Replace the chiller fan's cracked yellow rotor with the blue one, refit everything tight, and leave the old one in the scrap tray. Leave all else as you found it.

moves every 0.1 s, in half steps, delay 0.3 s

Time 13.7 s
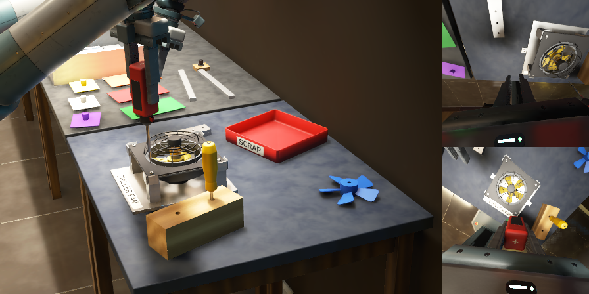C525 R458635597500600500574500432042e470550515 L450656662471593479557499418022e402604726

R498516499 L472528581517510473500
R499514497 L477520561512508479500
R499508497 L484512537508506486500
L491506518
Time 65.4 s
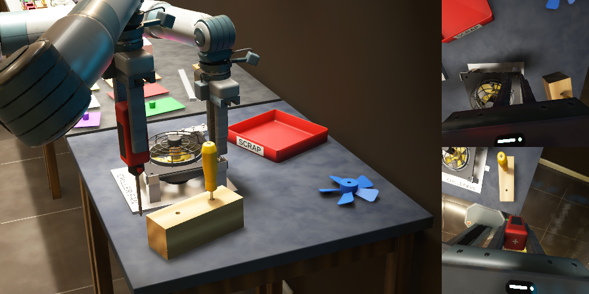C525 R461630530500600500550500414042e445574447 L495673611500600500546500411023e441611677

L497504501
hold
hold
hold
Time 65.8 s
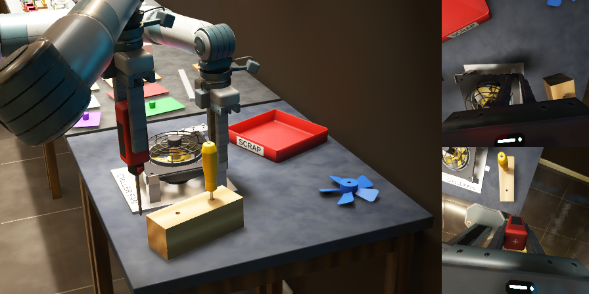C525 R460630530500600500550500414042e445574447 L495677611500600500546500411023e441613676

L497498501500500500477
hold
hold
hold
hold
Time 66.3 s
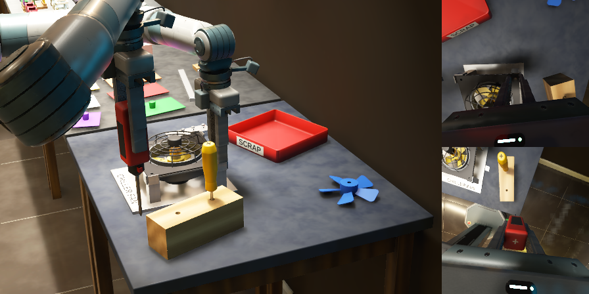C525 R461630530500600500550500414042e445574447 L495677610500600500546500411009e441614676

hold
L496492502500484500500
L496482502500470500500
L497462501500472500500
L496444507
L484438535
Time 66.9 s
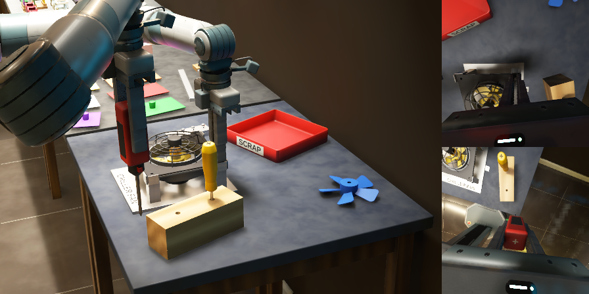C525 R461630530500600500550500414042e445574447 L495677611500600500550500413008e441614676

L469444567500502500500e472468562
L454462596500506500500e459478587
L447480611500508500500e450492598
L444496616e441502602
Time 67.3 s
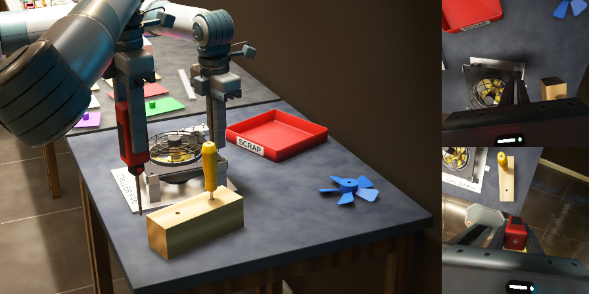C525 R461630529500600500550500414042e445574447 L494668613500600500558500418008e441610677

L446504617500506500500
L446510617500506500500
L447512615499506502500
L445518614501506503500
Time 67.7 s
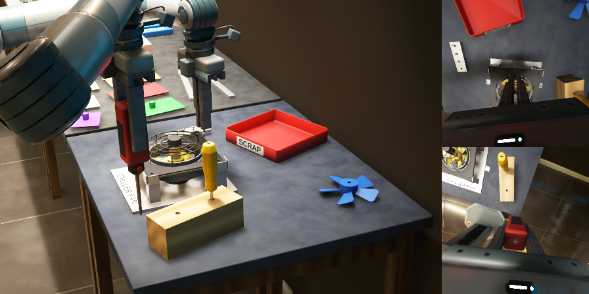C525 R460630530500600500550500414042e445573447 L486665631501600500555500416008e432607694

L447522615501506503500
L447526615502506501500
L448530613500506500500e418514574
L447538611500506500500e414516569
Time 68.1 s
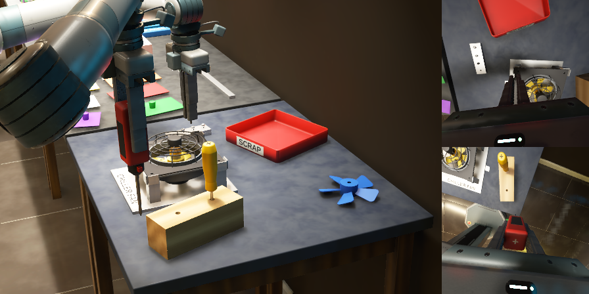C525 R460630530500600500550500414042e445574447 L477668651500600500552499414008e420610710

L450544605500506500500e416520561
L459554587500506500500e429532548
L468558565
L482556538
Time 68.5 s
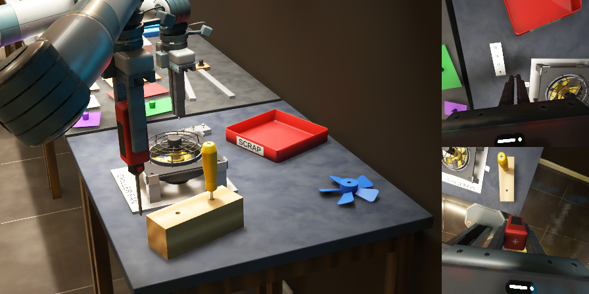C525 R460630530500600500550500414042e445574447 L469673670500600500549499413008e406612723

L491546518503502499500
L497534505
L498524499
hold
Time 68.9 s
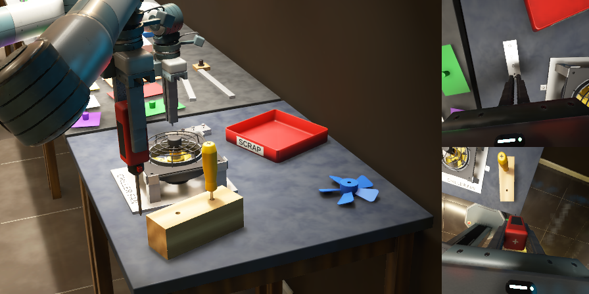C525 R460630530500600500550500414042e445574447 L464683680500600499546499411008e395618730

hold
L497500501
hold
hold
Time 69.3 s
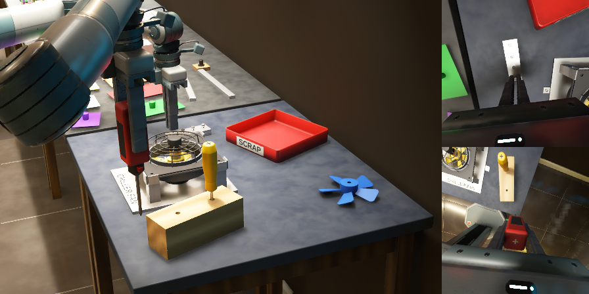C525 R460630530500600500550500414042e445574447 L464687680500600500546500411008e395620730

L499500502
L499504502
L499510502
L498512499
L498514499
L498514499
L497512501
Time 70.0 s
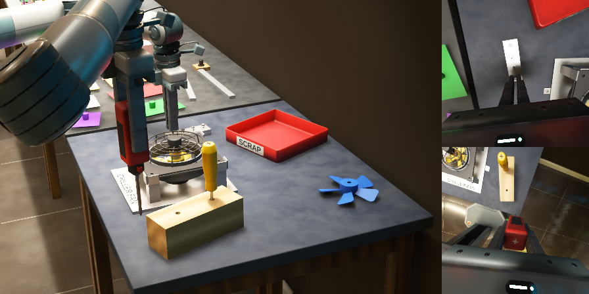C525 R460630530500600500550500414042e445574447 L464688681500600500546500411008e395621730

L497508501
L497498501
hold
hold
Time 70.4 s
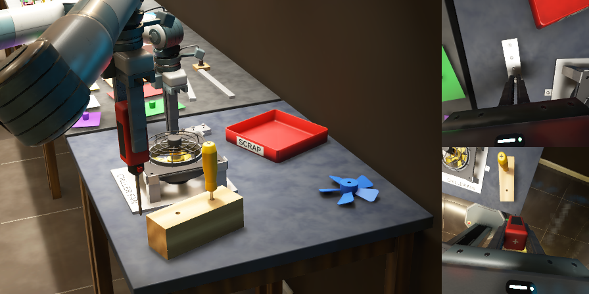C525 R460630530500600500550500414042e445574447 L464690680500600500546500411008e395622730

hold
hold
hold
L497498501500500500515
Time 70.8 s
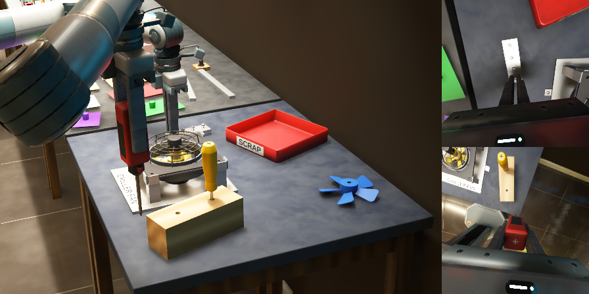C525 R461630530500600500550500414042e445574447 L464690680500600500546500411008e395622730

hold
hold
hold
hold
hold
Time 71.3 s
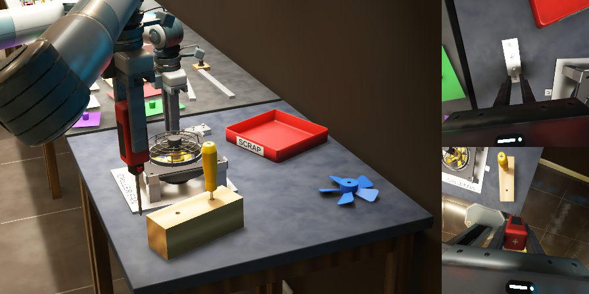C525 R460630530500600500550500414042e445574447 L464690680500600500546500411023e395622730

R497474501 L498480499
R497448501 L493462503
R497418501 L470440515
R495404501e491458515 L440430529
R495408501e491458515 L412430545
R495424501e492464514 L395438554
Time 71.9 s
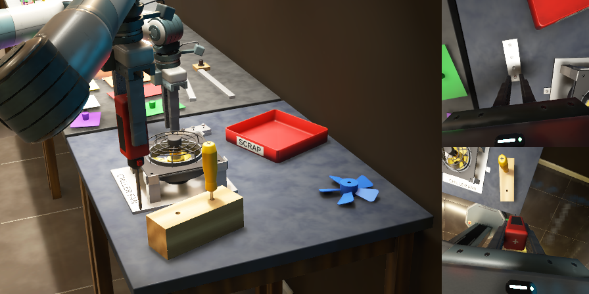C525 R461625530500600500550500414042e445573447 L464687681500600500546500411023e395621730

R497452501e497478510 L387448560
L384454561
L381458561499500502500
L379460560
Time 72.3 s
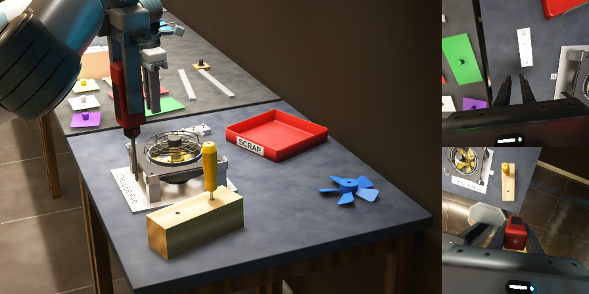C525 R460611530500600500550500414042e443567449 L450676688501600500546500411023e383615736

L379464560
L379466560
L381466561
L385468559
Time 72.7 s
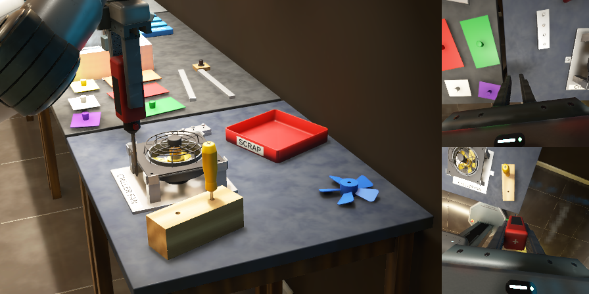C525 R460610530500600500550500414042e443565450 L430669698501600500546500411023e361612743

L399474551
L421480538
L452488522
hold
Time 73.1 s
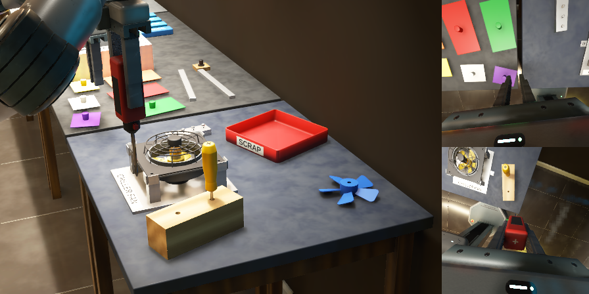C525 R460610530500600500550500414042e443565450 L410663709501600500546500411023e337611745

hold
hold
hold
hold
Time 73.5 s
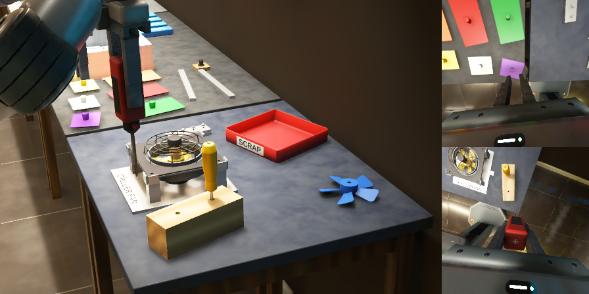C525 R460610530500600500550500414042e443565450 L402662712501600500546500411023e325610744

hold
hold
R498498496
hold
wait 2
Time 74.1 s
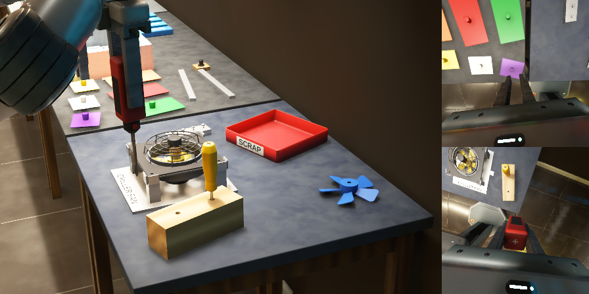C525 R460610530500600500550500414042e443565450 L402662712500600500546500411023e325610744

R498496499
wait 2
B501498499
B502490495
B505479489
B507468484
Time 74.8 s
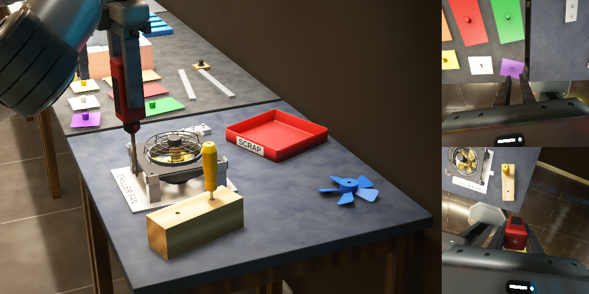C525 R460610530500600500550500414042e443566450 L402662712500600500546500411023e325610744

B510458479
B511449475
B513442471
B513438468
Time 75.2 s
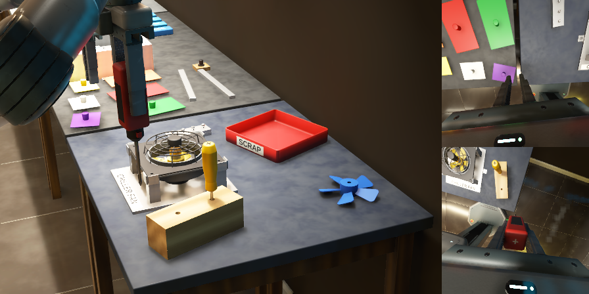C525 R464610518501600500547499412042e443566441 L412662702500600500543499410023e334610738

B514434466
B514433465
B514433466
B514436467
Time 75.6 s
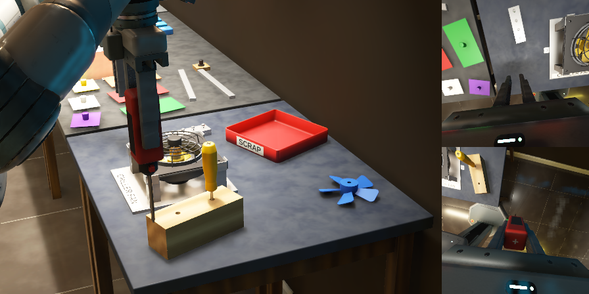C525 R472610486500600500539500408042e445566413 L437662674500600500535500406023e360610718

B513440470
B512446472
B510454476
B508463481
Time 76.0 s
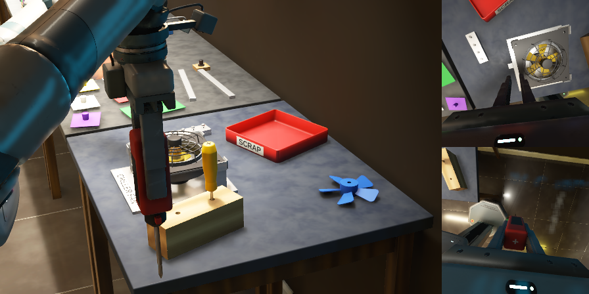C525 R477610449500600500530500405042e443566379 L461661640500600500525500403023e389610692

B506474487
B503485492
hold
hold
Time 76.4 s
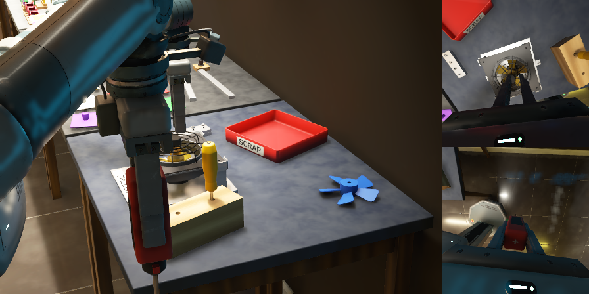C525 R479610425500600500524500403042e439566356 L475661617500600500519500402023e408610671

hold
hold
hold
hold
